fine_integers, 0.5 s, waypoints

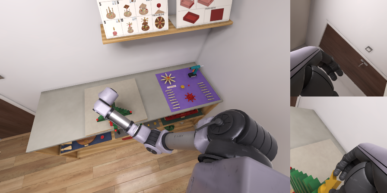R 603 -260 320, 0 0 -100, 94 -34 0, 25, tips 15 27 124, 22 67 125, 5 67 125, -11 40 65, -27 38 59. L 478 295 445, 68 8 -72, -73 12 -67, 42, tips 15 -18 124, 23 -76 125, 5 -75 125, -13 -76 122, -34 -76 109. Base. Head -60 58. Camera 194 -60 994, 27 -46 -84, -87 -50 0
60323,-25984,31955,25682,18074,-67,2529,1463,2668,12412,2226,6694,12493,500,6700,12502,-1134,4034,6545,-2710,3782,5904,47763,29519,44482,-16584,18208,-5742,4234,1524,-1814,12417,2307,-7562,12524,500,-7534,12508,-1339,-7625,12177,-3424,-7648,10945,0,0,0,-10513,10059

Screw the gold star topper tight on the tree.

60427,-25974,31979,11925,29040,-112,2486,1473,2678,12413,2264,6707,12499,500,6693,12505,-1151,4032,6556,-2721,3803,5857,47794,29500,44487,-16584,18193,-5738,4225,1531,-1801,12418,2295,-7525,12520,500,-7477,12530,-1373,-7605,12175,-3441,-7628,10946,18,6,1,-10509,10060
